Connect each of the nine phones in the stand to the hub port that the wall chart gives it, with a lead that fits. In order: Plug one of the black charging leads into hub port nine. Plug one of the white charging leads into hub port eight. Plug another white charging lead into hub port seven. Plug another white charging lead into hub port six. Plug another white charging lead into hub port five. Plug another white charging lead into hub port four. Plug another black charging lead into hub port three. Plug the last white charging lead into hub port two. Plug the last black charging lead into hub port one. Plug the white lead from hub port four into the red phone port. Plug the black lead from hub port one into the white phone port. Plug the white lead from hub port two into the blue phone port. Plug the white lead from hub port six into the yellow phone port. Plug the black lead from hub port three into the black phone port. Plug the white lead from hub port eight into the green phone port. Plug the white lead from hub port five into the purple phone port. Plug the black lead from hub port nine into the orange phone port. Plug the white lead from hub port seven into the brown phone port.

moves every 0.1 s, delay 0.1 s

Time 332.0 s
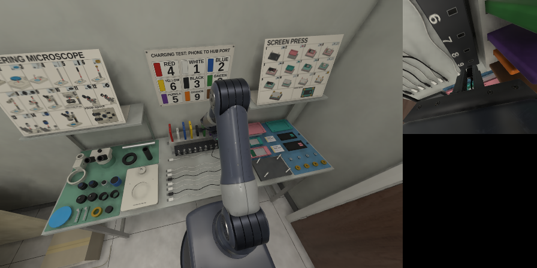C549 R533673393538590522479486597015e520553328 E488548

R500507501
R501508499
R500511499
R500510499
hold
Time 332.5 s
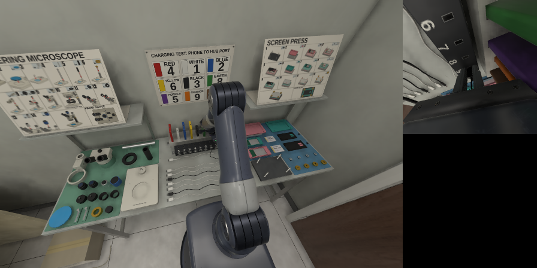C549 R532677394539589522479485597015e519557332 E488548

R500504499
R500500499
hold
R500499499
hold
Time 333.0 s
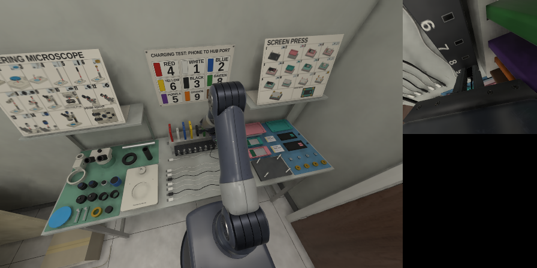C549 R532677394538590522479486597015e519557332 E488548

hold
R500499499500499501510
R500499499500499501503
R503493499500500500500
R507481499
R509478497
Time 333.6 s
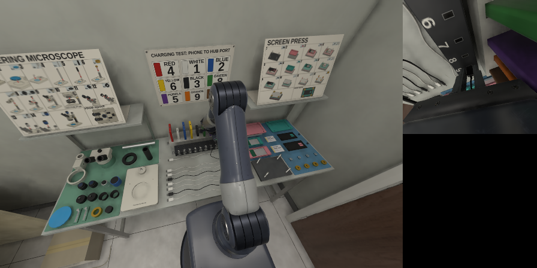C549 R533675394538590522479486597018e520556331 E488548

R508487494
R505498494
R503505497
R501509500
R501509502
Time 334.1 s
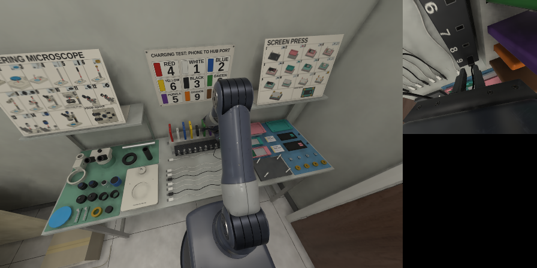C549 R536672392538590522479486597018e522552328 E488548

R500508503
R501507503
R501507502
hold
hold
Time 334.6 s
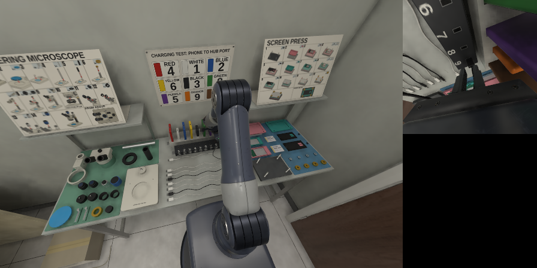C548 R536673394538590522479485597017e522554330 E488548

R501500500
R499494499499500501500
R490490496498500507500
R480488492498500513500
R480489486497500513500
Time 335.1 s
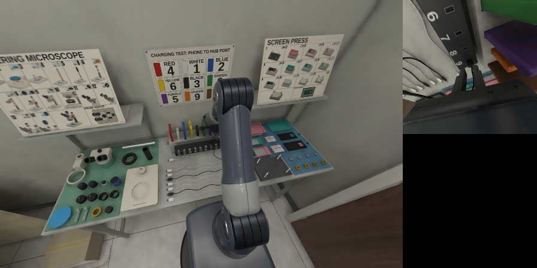C549 R532670392532593520480486597018e522552328 E488548

R482490480496499513500
R476495471495499517500
R467500465494498521500
R461505465494498522500
R459508465493498523500
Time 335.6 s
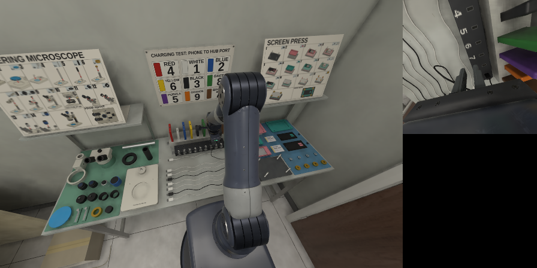C549 R517668378500599512482488598018e525544319 E488548

R458509466493498523500
R458510466493498524500
R458511465493497524500
R459510466493497524500
R458511466492498524500
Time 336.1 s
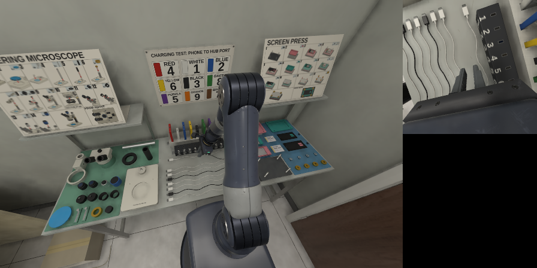C549 R494674360458591499481493598018e524545321 E488548

R459510466493498523500
R459510466493498523500
R459511467493498524500
R462513473493498524500
R465514480493497523500
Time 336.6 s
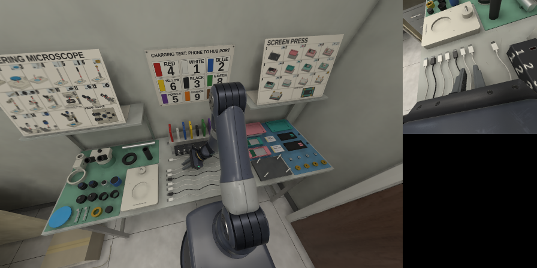C549 R472680342424564486480497598018e520557333 E488548

R473513487495498519500
R481510492496499514500
R490505496
R498501498
R501500499500500501500
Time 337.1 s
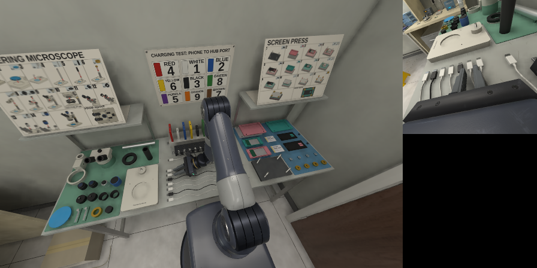C549 R461685338411542480478499597018e514576344 E488548

R501500499
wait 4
R500499500
hold
hold
hold
R496503498500501500500
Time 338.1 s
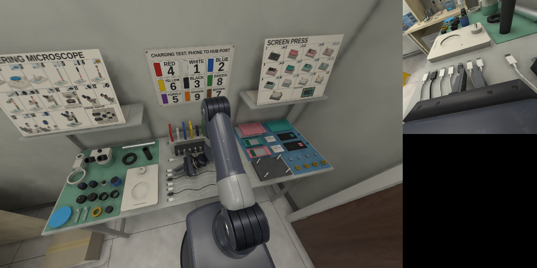C549 R460685338411541480478499597018e514577345 E488548

R492506497500502500500
R489505496500502500500
R487503496
R488502496
R490501497
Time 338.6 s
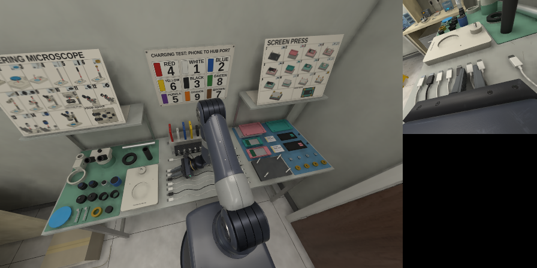C549 R456687336411541482480499598018e509579344 E488548

R494502498
R498503500
R500502500
hold
hold
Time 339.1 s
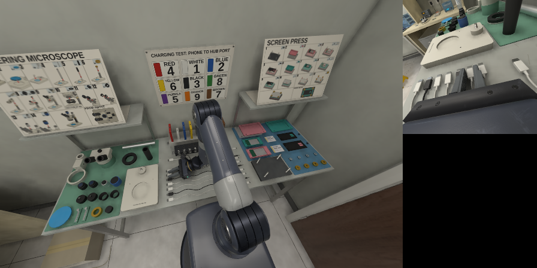C549 R452688336410541482480500598018e506580344 E488548

R500501499501500499482
hold
R500500500
hold
hold
hold
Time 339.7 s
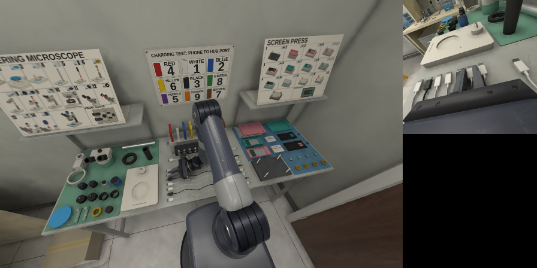C549 R452688336411541482480499598015e506579344 E488548

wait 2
R502492501501500499500
R503482504501501497500
R504468509502501491500
R504458518504501485500
R501461531505501482500
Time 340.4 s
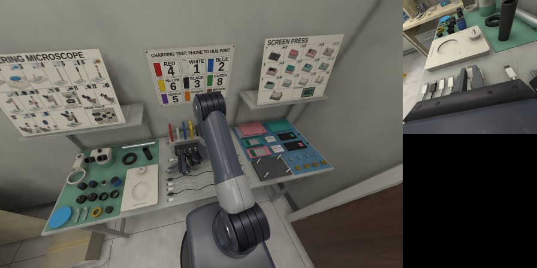C549 R454678339415550484481498598015e507568338 E488548

R496469543506501480500
R493475551506501480500
R494477553506502479500
R505483548506502479500
R520491537506502480500
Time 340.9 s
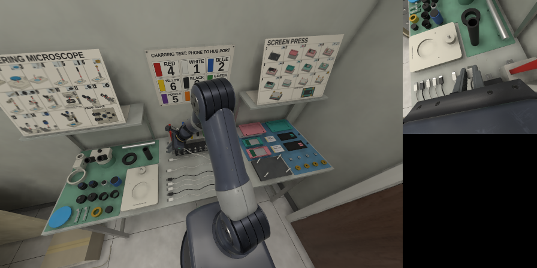C549 R452662364440580493482495598015e508549321 E488548

R539498527507502479500
R554504519507502478500
R560507514506502478500
R562508513505501478500
R561509512505501479500
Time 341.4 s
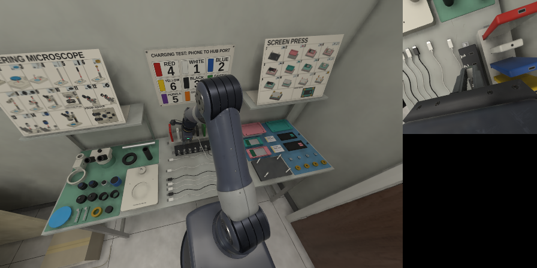C549 R476663378476597506482490598015e511546319 E488548

R561509512506502478500
R561508512506502478500
R560508512505501478500
R559511513505501478500
R553513513505502479500
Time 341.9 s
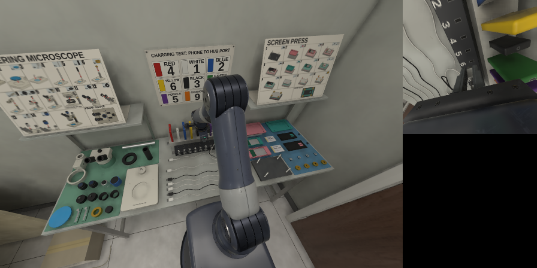C549 R509667386515597517480486597015e515547321 E488548

R539514511505502483500
R525513507503501487500
R513508502501500493500
hold
hold
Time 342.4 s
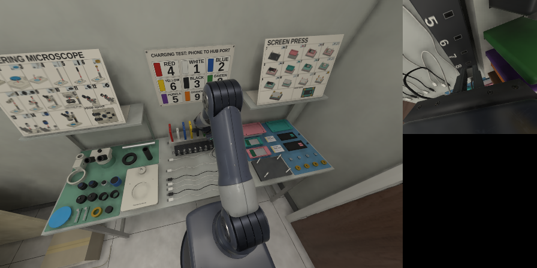C549 R524672392538590523479485596015e515553328 E488548

hold
hold
hold
R501500498
hold
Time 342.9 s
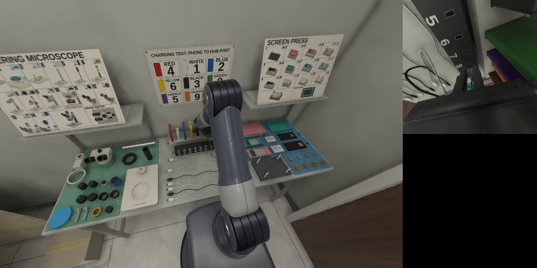C549 R524672391538590522478485597015e515553328 E488548

R501500498
hold
hold
hold
R500503502
